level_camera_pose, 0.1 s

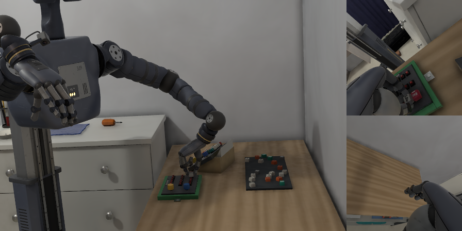R -286 233 1178, 0 100 0, 85 0 -52, 96, tips 15 -12 123, 21 106 124, 4 106 125, -13 107 122, -28 104 102. L 20 629 1939, 0 100 0, 99 0 -11, 5, tips 15 -32 124, 16 -59 126, 7 -44 70, -10 -41 62, -22 -39 56. Base. Camera 675, -2 21 98, 100 7 0
R429558545500600500585500448096t500500500i500500500m500500500r500500500l500500500 L505657735500600500599500489005t500500500i500500500m500500500r500500500l500500500 B500500500

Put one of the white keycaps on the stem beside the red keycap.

L505658735500600500599500489000t500495499i501504498
